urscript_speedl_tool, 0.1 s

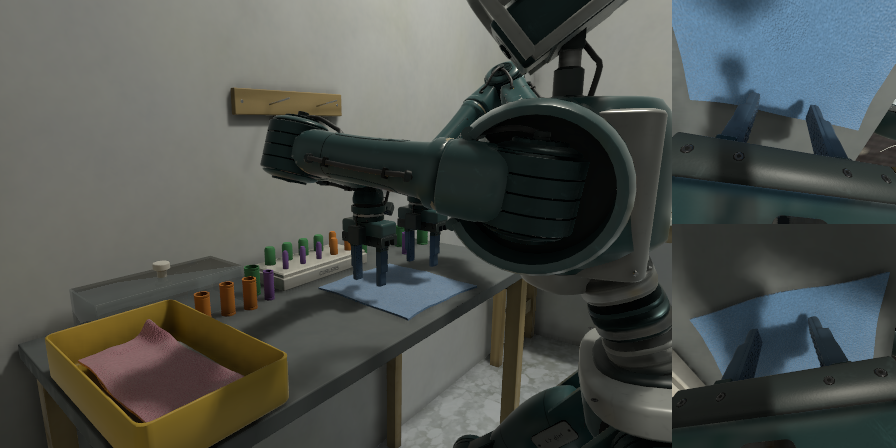R 196 295 1032, 1 100 0, 69 -1 -73, 55. L 63 295 903, 1 100 0, 68 -1 -73, 55. Base. Camera 345, 0 20 98, 100 2 0

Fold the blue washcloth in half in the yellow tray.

speedl(in_tool([-0.006, 0.000, 0.059, 0.00, 0.00, 0.00]), a=5) # right
rq_move(127) # right
speedl(in_tool([-0.001, -0.002, 0.055, 0.00, 0.00, 0.00]), a=5) # left
rq_move(127) # left
set_base([0.000, 0.000, 0.00])
